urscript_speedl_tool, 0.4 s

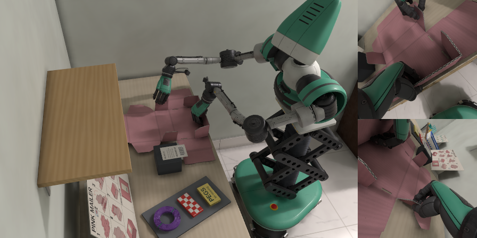R -90 1225 1482, -35 94 -6, 2 -6 -100, 0, tips 15 38 124, 21 51 125, 4 53 125, -13 54 122, -28 49 109. L 122 1268 1396, 28 96 7, 94 -29 20, 0, tips 16 -38 122, 21 -50 123, 5 -52 122, -12 -53 121, -28 -55 110. Base. Camera 1285, 0 67 74, 100 0 0

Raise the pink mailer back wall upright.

speedl(in_tool([0.078, -0.018, -0.048, -0.09, -0.49, -0.11]), a=5) # right
rq_move(255) # right
set_thumb([0.000, 0.000, 0.000]) # right
set_index([0.000, 0.000, 0.000]) # right
set_middle([0.000, 0.000, 0.000]) # right
set_ring([0.000, 0.000, 0.000]) # right
set_little([0.000, 0.000, 0.000]) # right
speedl(in_tool([0.000, 0.000, 0.000, 0.00, 0.00, 0.00]), a=5) # left
rq_move(255) # left
set_thumb([0.000, 0.000, 0.000]) # left
set_index([0.000, 0.000, 0.000]) # left
set_middle([0.000, 0.000, 0.000]) # left
set_ring([0.002, 0.011, -0.005]) # left
set_little([0.000, 0.000, 0.000]) # left
set_base([0.000, 0.000, 0.000])
